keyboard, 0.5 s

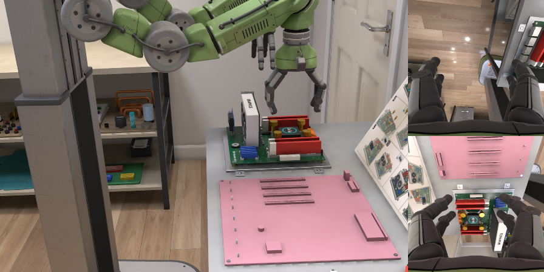R 197 410 1081, 0 100 0, -100 0 -1, 85, tips 18 -51 147, 18 51 147, -18 50 147, -18 -51 147. L 174 420 1534, 0 100 0, 6 0 -100, 126, tips 18 74 147, 18 -74 147, -18 -74 147, -18 74 147. Base. Camera 588, -2 41 91, 100 4 0

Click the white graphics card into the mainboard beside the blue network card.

esc
